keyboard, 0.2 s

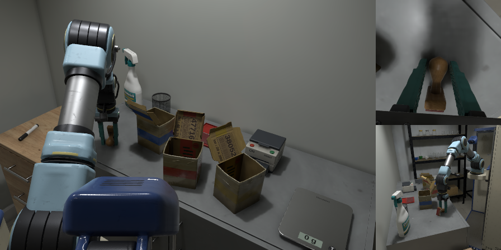R -267 677 969, 0 100 0, -100 0 -3, 37. Camera 696, 2 52 85, 100 -4 0

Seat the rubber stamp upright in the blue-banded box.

> a1 w1 x3
